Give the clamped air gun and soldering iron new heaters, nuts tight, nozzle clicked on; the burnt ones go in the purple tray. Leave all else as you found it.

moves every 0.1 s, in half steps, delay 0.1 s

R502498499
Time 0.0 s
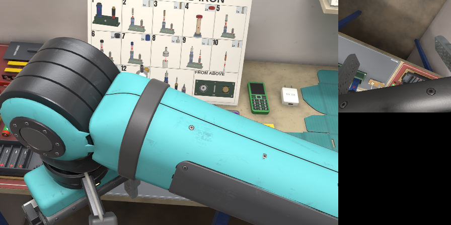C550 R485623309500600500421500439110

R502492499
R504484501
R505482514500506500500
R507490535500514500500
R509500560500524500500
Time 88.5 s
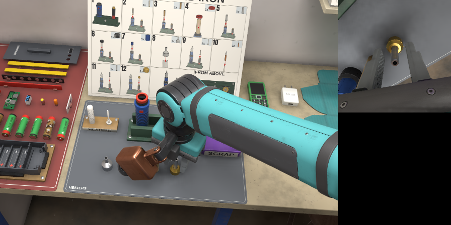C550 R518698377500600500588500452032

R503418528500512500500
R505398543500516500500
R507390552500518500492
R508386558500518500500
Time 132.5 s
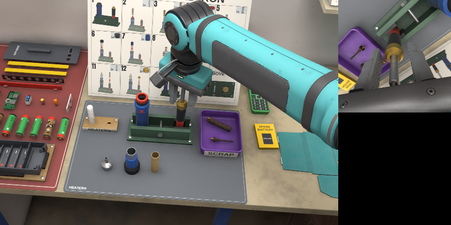C550 R520677405500600499410501543037

R501498498501370502500
R501496498501372502500
R502498499501372502500
R502498499500370500500
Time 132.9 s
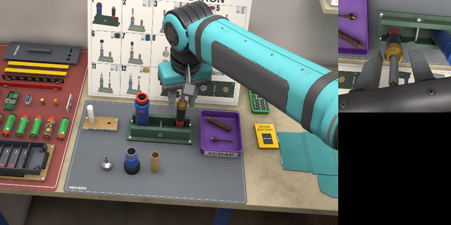C550 R520677405500600500407500464037

R501498498500370500500
R501498498499370502500
R501496498499370502500
R502496499499370502500
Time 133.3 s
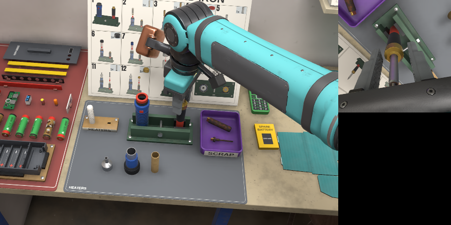C550 R520677405500600500464500407037

R501498498500370500500
R501498498500372500500
R501498498500372500500
R500496500499370502500
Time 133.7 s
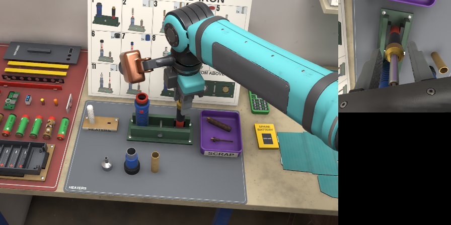C550 R520677405500600501543501410037

R500498500498370499500
R501498498498370499500
R501498498500370500500
R502498499500382500500
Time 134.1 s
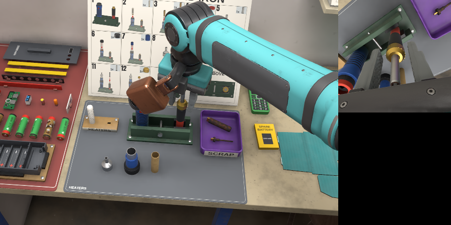C550 R520677405500600500596500471037

R502496499500404500500
R501498498500434500500
R501498498500466500500
R501498498
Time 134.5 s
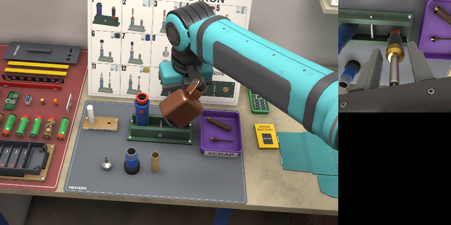C550 R520677405499600500596501527037

hold
hold
R501498498500500500477
hold
hold
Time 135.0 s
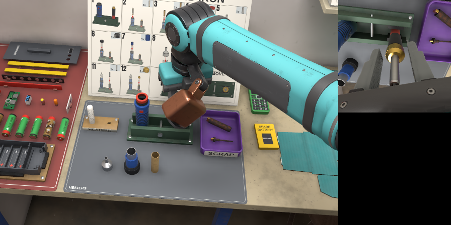C550 R520677405500600500596500529034

hold
R501498498500514500500
R501498498500538500500
R501498498500570500500
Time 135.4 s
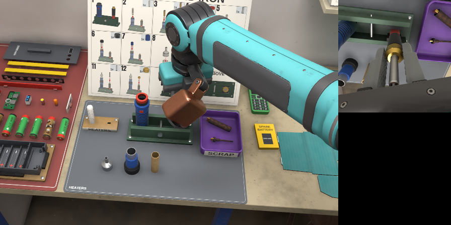C550 R520677405500600500596500527023

R501498498500598500500
R501498498500618500500
R499498498500628500500
R499496498500630500500
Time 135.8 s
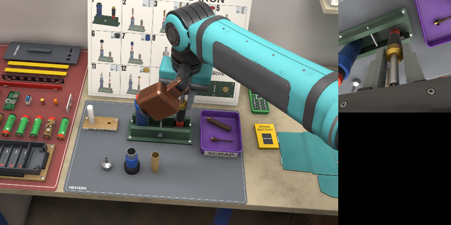C550 R520677405500600500596500473023

R499496498500630500500
R499496498500630500500
R499496498500630500500
R499496498500630500500
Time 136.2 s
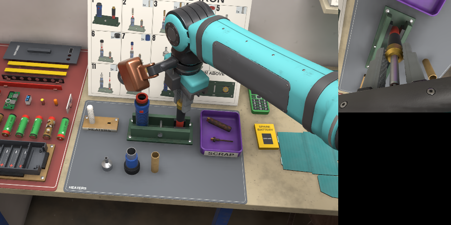C550 R520677405500600500545500411023

R499496498500628500500
R498496499500630500500
R498496499501630498500
R498496499501630498500
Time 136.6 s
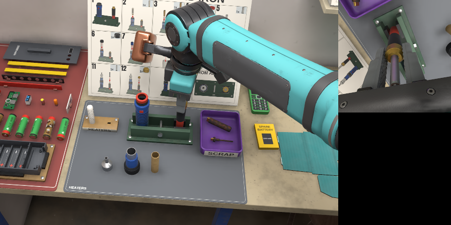C550 R520677405500600500466500406023

R498496499502628499500
R498496499502630501500
R500496500502630499500
R500496500502630499500
